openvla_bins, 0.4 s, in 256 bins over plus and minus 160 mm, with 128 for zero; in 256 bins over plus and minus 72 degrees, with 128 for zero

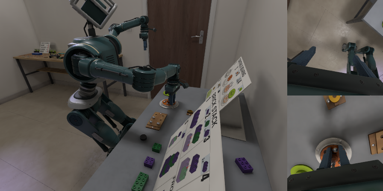R 175 40 910, 5 89 45, -55 41 -73, 21. L 16 -409 1264, 6 89 46, -7 46 -89, 110. Base. Camera 490, -6 -89 -46

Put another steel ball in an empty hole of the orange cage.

120 119 115 128 131 130 49 128 128 128 128 128 128 255 128 128 128
